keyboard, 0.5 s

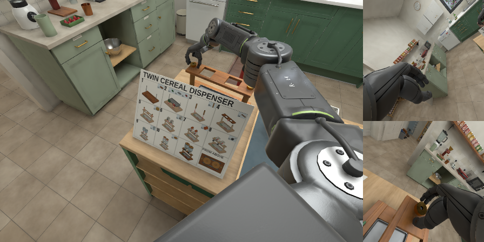R 58 454 693, 0 100 0, -76 0 65, 40, tips 13 13 104, 19 65 105, 5 66 105, -8 33 56, -18 32 50. L -556 181 184, -10 93 36, 1 36 -93, 16, tips 13 -25 105, 20 -53 105, 5 -54 106, -8 -34 55, -18 -33 50. Base. Head -33 52. Camera 636, 0 79 61, 100 0 0

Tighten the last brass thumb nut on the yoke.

R> x10 thumb 0 5 0 index 0 -5 0 middle 0 -5 0
